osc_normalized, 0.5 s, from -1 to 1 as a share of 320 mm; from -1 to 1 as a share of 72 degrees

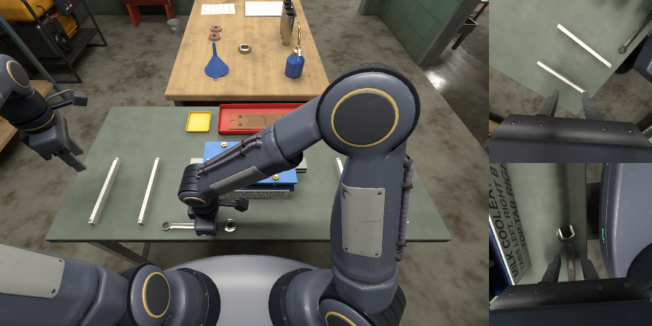R 256 91 845, 0 -1 -100, -100 -2 0, 37. L 362 412 1013, 0 0 -100, -87 -49 0, 45. Base. Head 0 55. Camera 44 2 1453, 57 0 -82, 0 -100 0

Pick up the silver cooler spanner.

[0.000, 0.002, -0.032, 0.005, 0.001, 0.005, 1.00, 0.000, 0.000, 0.000, 0.000, 0.000, 0.000, 0.18, 0.000, 0.000, 0.000, 0.000, 0.000]
